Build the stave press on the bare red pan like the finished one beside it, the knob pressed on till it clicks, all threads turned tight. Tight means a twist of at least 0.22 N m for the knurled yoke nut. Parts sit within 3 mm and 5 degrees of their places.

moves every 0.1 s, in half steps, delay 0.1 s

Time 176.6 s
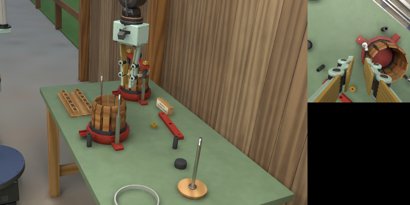C525 R491640591501600499418501557025e398499644

B557476500
B560475500
B562474500
B562473501
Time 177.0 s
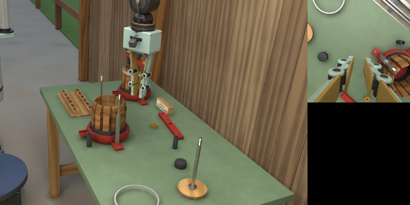C525 R503640567501600499418501557025e409499620

B561474500
B558476500
B553478500
B547480500
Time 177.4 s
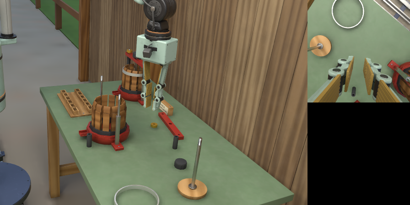C525 R516640538501600500418501557025e424500589

B540483500
B532486500
R500500502 B523490500
B513495500
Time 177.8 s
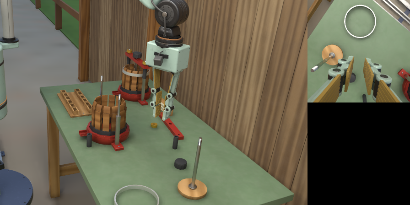C525 R522640525501600500418500557025e430500576

hold
hold
hold
hold
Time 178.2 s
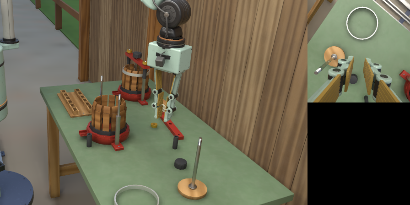C525 R523640523501600500418501557025e431500573

hold
hold
hold
R491518485500500500540
R480538470500500500540
